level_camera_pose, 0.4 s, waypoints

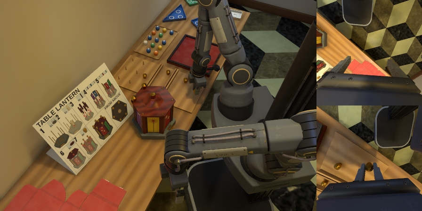R 190 1109 960, 0 100 -1, 24 -1 -97, 23. L 50 864 368, 0 100 0, 20 0 -98, 110. Base. Camera 1987, 0 79 61, 100 0 0
R547777490500600499524499403023 L513716342500600500520500402110 B500500500

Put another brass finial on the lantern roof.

R540759487500600501564501424000 L512716342500600500520500402110
